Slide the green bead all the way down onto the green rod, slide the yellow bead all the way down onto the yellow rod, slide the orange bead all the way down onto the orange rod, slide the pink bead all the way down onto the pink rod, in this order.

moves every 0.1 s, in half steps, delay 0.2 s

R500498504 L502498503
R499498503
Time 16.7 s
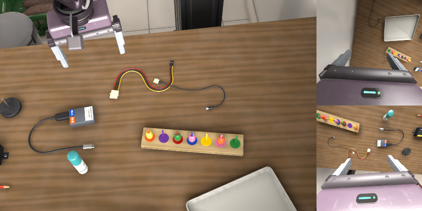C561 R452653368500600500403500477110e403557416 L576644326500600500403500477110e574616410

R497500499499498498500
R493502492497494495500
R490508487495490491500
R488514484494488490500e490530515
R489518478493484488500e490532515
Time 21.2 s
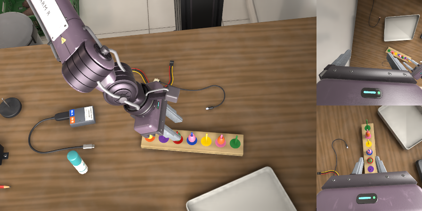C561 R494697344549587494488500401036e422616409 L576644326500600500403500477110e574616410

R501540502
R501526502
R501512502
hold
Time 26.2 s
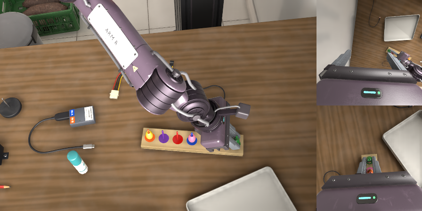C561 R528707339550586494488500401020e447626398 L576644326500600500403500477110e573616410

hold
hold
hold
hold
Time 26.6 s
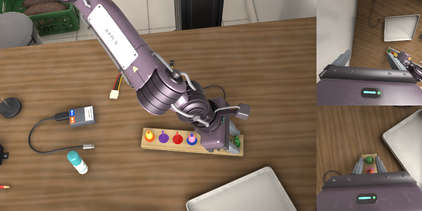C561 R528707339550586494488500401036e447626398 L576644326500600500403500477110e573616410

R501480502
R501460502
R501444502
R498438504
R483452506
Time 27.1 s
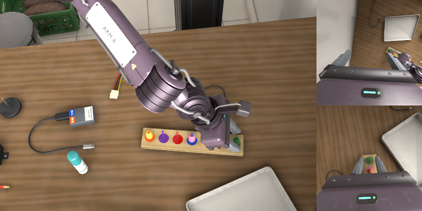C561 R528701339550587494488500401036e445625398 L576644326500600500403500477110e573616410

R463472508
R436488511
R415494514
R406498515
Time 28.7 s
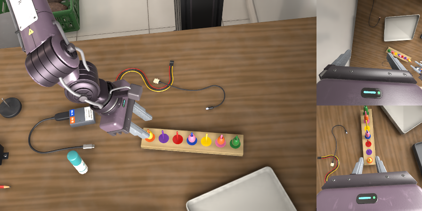C561 R476695345550586494488500401036e413609414 L576644326500600500403500477110e574616410

hold
hold
R499510503499500503500
R500524504
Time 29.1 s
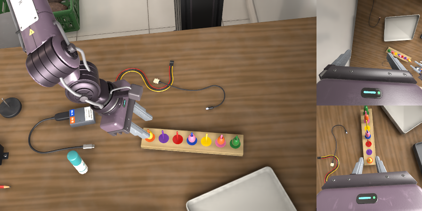C561 R476695345550586494488500401036e413609414 L576644326500600500403500477110e574616410

R502538503
R501546502
R501538502
R499524503
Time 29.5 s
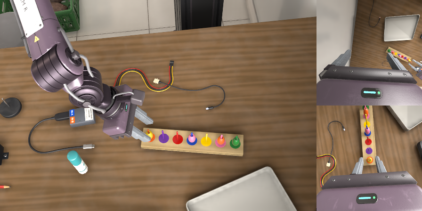C561 R476703346549587494488500401036e416613413 L576644326500600500403500477110e574616410

R501512502
hold
hold
R500496504500502500464
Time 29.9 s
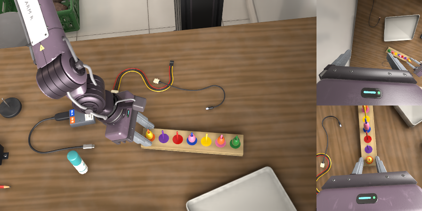C561 R476707345549587494488500401036e418614413 L576644326500600500403500477110e574616410

hold
hold
R501498502
hold
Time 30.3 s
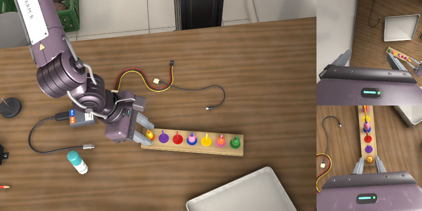C561 R476707346549587494487500401019e417614413 L576644326500600500403500477110e574616410

hold
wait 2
R501478502
R501456502
R501438502
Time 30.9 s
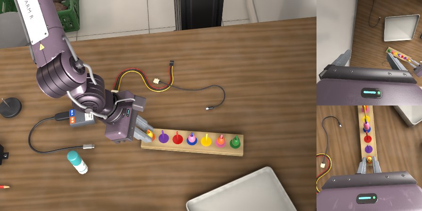C561 R476706346549587494487500401017e417614413 L576644326500600500403500477110e574616410

R504430502
R517446501
R534472498
R557488494
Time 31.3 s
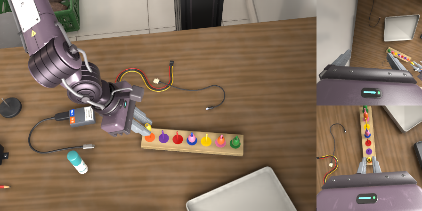C561 R477693345549587493487500401017e413609414 L576644326500600500403500477110e574616410

R575496492
R581498491
R581498491
R579498492
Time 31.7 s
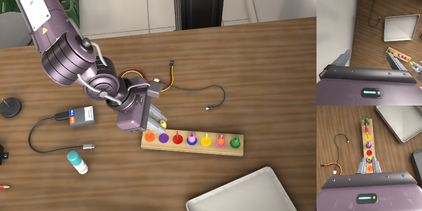C561 R490691344549587494487500401017e420614409 L576644326500600500403500477110e574616410

R576498494
R561504496
R542512496
R521510499
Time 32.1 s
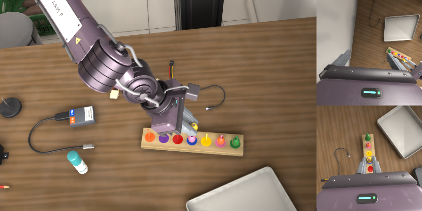C561 R507691342549587494487500401017e429619404 L576644326500600500403500477110e574616410

R505504501
R501500502
hold
hold
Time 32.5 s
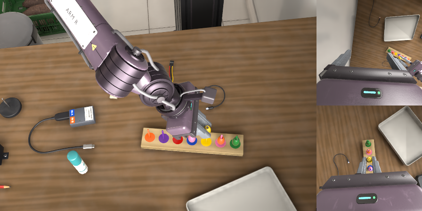C561 R511693341549587494487500401017e431620403 L576644326500600500403500477110e573616410

R502502503
R502508503
R500516504
R499520503
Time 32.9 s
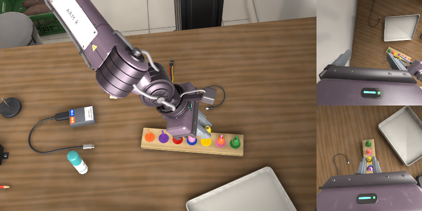C561 R511694341549587494487500401017e431621403 L576644326500600500403500477110e573616410

R501526502
R502532503
R502534503
R501532502
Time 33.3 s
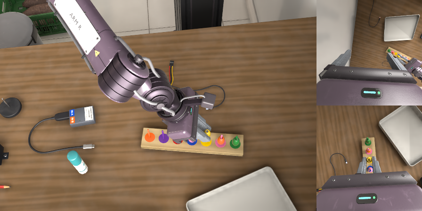C561 R511701341549587494487500401017e433622404 L576644326500600500403500477110e574616410

R499524503
R499514503
R501506502
hold
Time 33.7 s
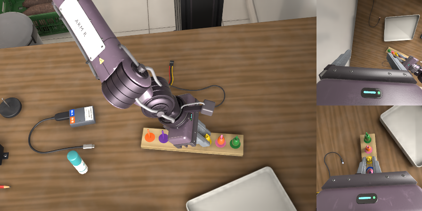C561 R511706341549587494487500401017e435624404 L576644326500600500403500477110e574616410

hold
R502500503498500501519
hold
hold
hold
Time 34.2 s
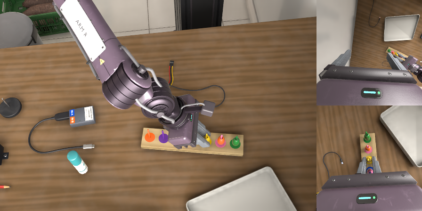C561 R511707341549587493487499401017e435624404 L576644326500600500403500477110e574616410

hold
hold
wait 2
R499478503
R499458503
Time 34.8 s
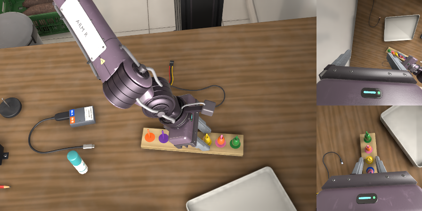C561 R511707341549587493487499401036e435624404 L576644326500600500403500477110e574616410

R501444502
R504438500
R519452500502498499500
R534474498
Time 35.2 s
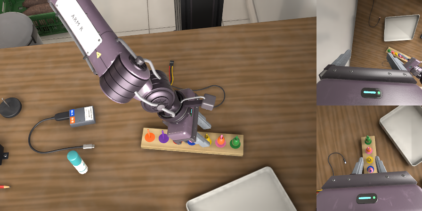C561 R511697341549587493487499401036e432621404 L576644326500600500403500477110e573616410

R540494497
R537508496
R523508500
R508504502499500498500
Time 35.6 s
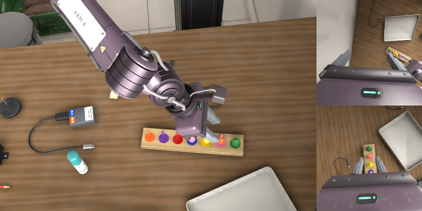C561 R518693340549587494488500401036e437622400 L576644326500600500403500477110e574616410

hold
hold
hold
R501498502
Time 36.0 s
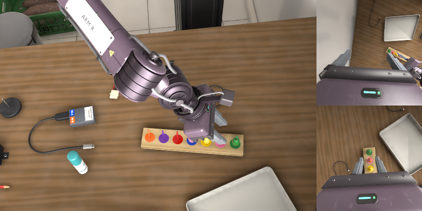C561 R520695340550586494488500401036e437623401 L576644326500600500403500477110e573616410

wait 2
R502510503
R502524503
R502540503
R499548503
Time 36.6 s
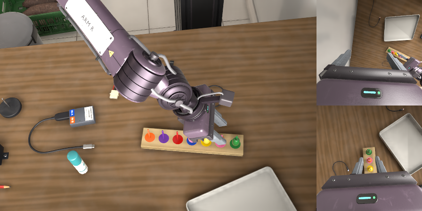C561 R520696340550586494488500401036e438623401 L576644326500600500403500477110e573616410

R499540503
R501526502
hold
R500502504
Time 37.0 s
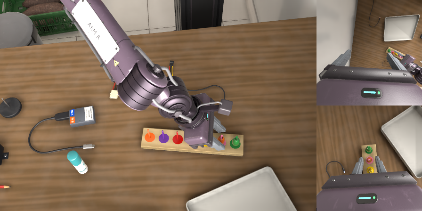C561 R520706340550586494488500401036e441625401 L576644326500600500403500477110e573616410

R500498504501500502464
hold
R501498502
hold
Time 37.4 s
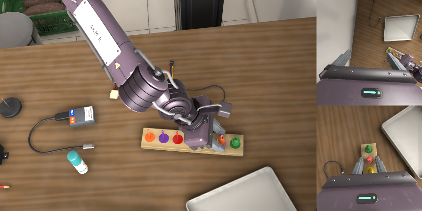C561 R520707340550587494488501401036e441625401 L576644326500600500403500477110e573616410

hold
hold
hold
hold
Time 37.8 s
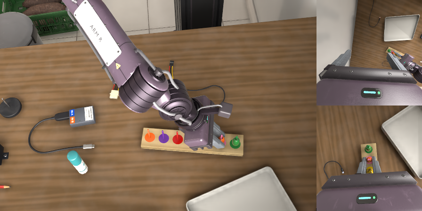C561 R520707340549587495488501401017e441625401 L576644326500600500403500477110e573616410

R501478502
R501456502
R501438502
R498430504
R483446506500500500500
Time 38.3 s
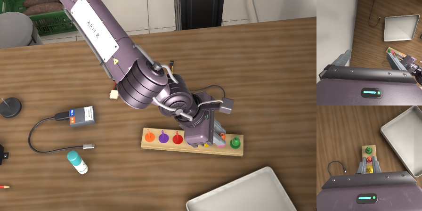C561 R520698340549587494488500401017e438624401 L576644326500600500403500477110e573616410

R460470508
R433490513
R412496513
R402498515
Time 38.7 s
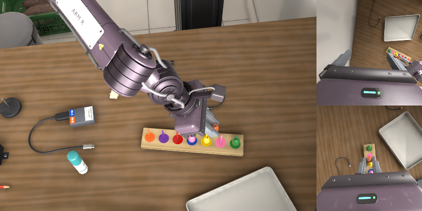C561 R511691341549587494487500401017e430620403 L576644326500600500403500477110e573616410

R402498515
R403500517
R407500516
R426506512
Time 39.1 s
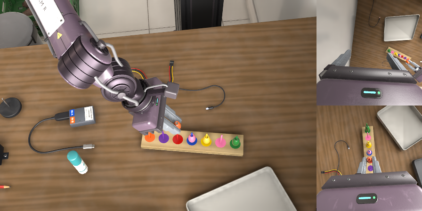C561 R491691344549587494488500401017e421615409 L576644326500600500403500477110e573616410

R450512509
R475510506
R495504503
hold
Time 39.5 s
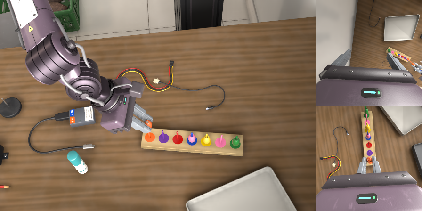C561 R476693346550587494488501401017e413609414 L576644326500600500403500477110e574616410

R502500503
hold
hold
hold
R501502502
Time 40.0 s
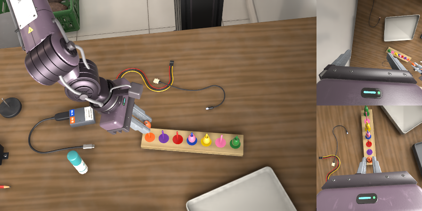C561 R476693346549587494488501401017e413609414 L576644326500600500403500477110e574616410

R501508502
R501514502
R502518503
R501526502
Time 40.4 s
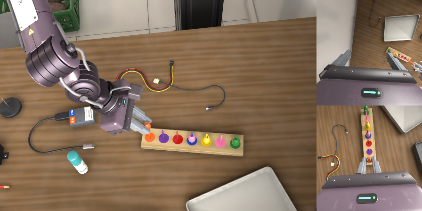C561 R476696346550587494488501401017e414610414 L576644326500600500403500477110e574616410

R501532502
R502534503
R501532502
R501524502
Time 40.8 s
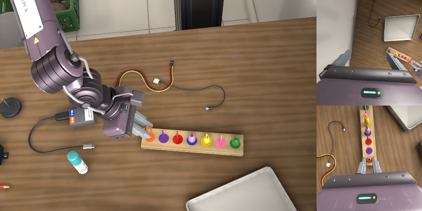C561 R476703346550587494488501401017e416613414 L576644326500600500403500477110e574616410

R502514503
hold
hold
hold
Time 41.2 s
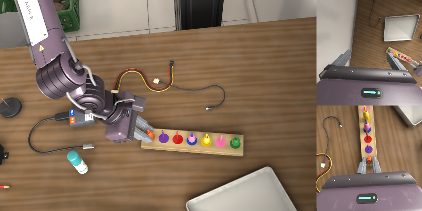C561 R476707346550587494488501401017e418615413 L576644326500600500403500477110e574616410

R501498502500500500519
hold
hold
hold
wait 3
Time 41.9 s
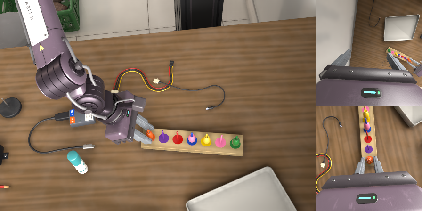C561 R476707346550587494488501401036e418615413 L576644326500600500403500477110e574616410

hold
R501480502
R499460503
R499444503
R505438504e481472500
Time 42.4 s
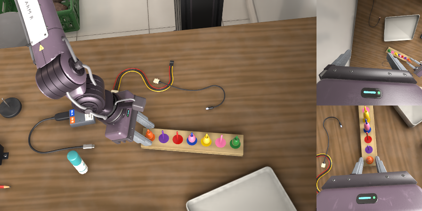C561 R476704345550587494488500401036e416613414 L576644326500600500403500477110e574616410

R516452500
R534472498500500500500
R558488495
R574494490
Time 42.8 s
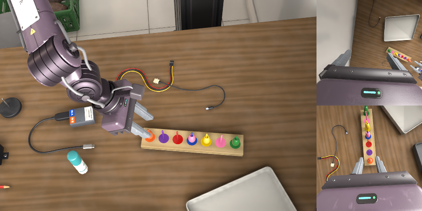C561 R478693345549587494487500401036e414610413 L576644327500600500403500477110e574616410

R581496491497500499500
R579498492
R562504495
R542510496
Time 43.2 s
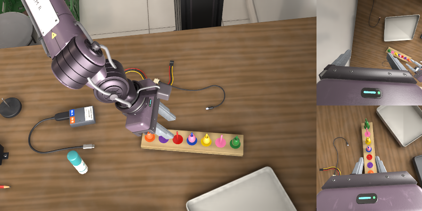C561 R495692343550587493487500401036e422616408 L576644326500600500403500477110e574616410

R521510499
R505504501
hold
hold
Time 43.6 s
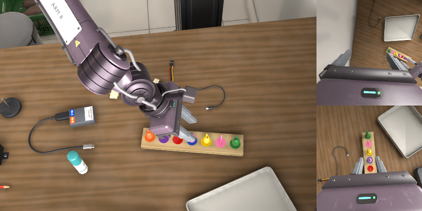C561 R502694342550587493487500401036e426618406 L576644326500600500403500477110e573616410

hold
R502510503
R502524503501502502500
R500540504
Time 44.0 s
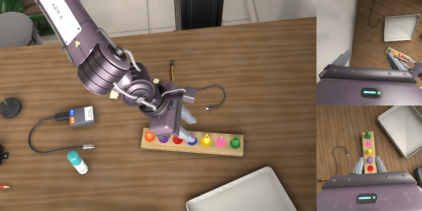C561 R502695342550586493487499401036e426619406 L576644326500600500403500477110e573616410

R502548503500500500500
R501540502
R501524502
R499510503
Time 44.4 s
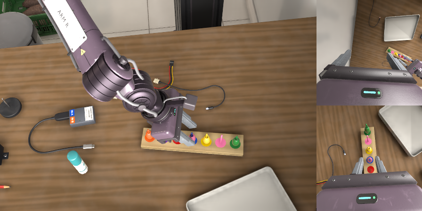C561 R502704342549587494487500401036e429621406 L576644326500600500403500477110e574616410

hold
hold
R501498502500500500464
hold
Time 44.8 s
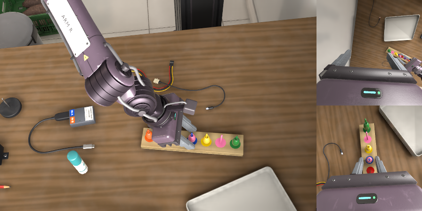C561 R502707342549587494487500401036e429622406 L576644326500600500403500477110e574616410

hold
hold
hold
hold
hold
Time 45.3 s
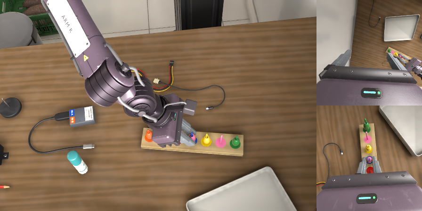C561 R502707342550587494487500401017e430622406 L576644326500600500403500477110e574616410

hold
R501478502
R501456502
R499438503
R504430502
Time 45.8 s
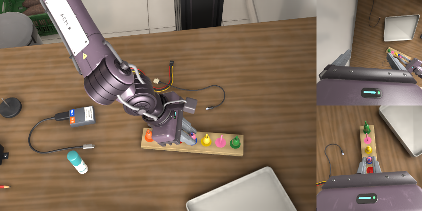C561 R502703342550587493487500401017e429621406 L576644326500600500403500477110e574616410

R517448501
R536472497
R557488494
R572496491
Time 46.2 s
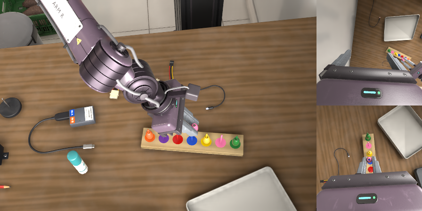C561 R506691342550587494487500401017e427619405 L576644327500600500403500477110e574616410

R565506496
R545512496
R521508499
R504504502
